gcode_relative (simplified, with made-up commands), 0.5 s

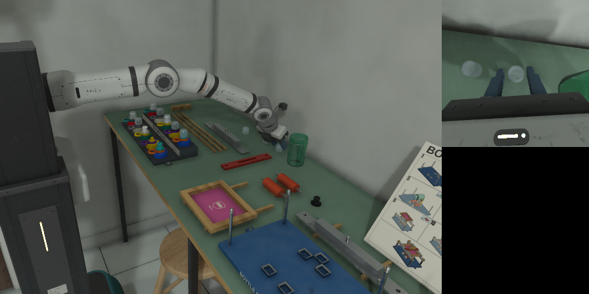R -44 -863 27, 13 -57 -81, -97 -23 0, 39. Base. Camera -986 -26 631, 76 -46 -45, -50 -86 3

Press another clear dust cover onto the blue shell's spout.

G91 G1 X0.1 Y-0.6 Z-2.4 A0.0 B0.0 C0.0 S19.6
